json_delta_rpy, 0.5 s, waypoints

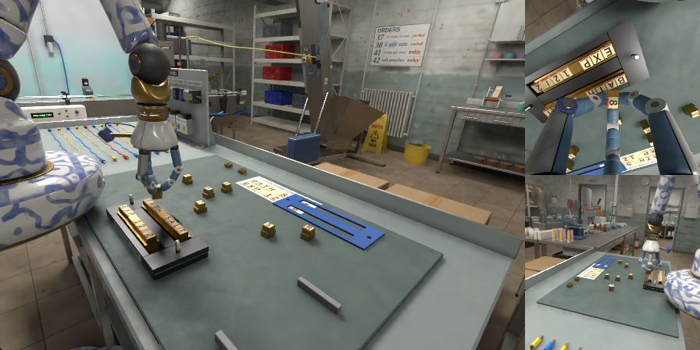R 323 -115 93, -2 4 -100, 80 59 1, 15, tips 0 -17 146, 14 9 146, -11 7 144. Base. Camera 123 -698 346, 61 71 -35, 76 -64 4

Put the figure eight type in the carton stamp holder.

{"arm": {"position": {"x": -58.0, "y": -111.0, "z": -5.6}, "rotation": {"roll": 0.9, "pitch": 3.5, "yaw": -50.2}, "grip": 0.00, "thumb": {"thumb_x": 0.0, "thumb_y": 7.7, "thumb_z": -3.7}, "index": {"index_x": -8.0, "index_y": -9.0, "index_z": -5.0}, "middle": {"middle_x": 6.2, "middle_y": -3.8, "middle_z": -3.6}}, "base": {"forward": -0.1, "left": 0.4, "turn_left": 0.0}}
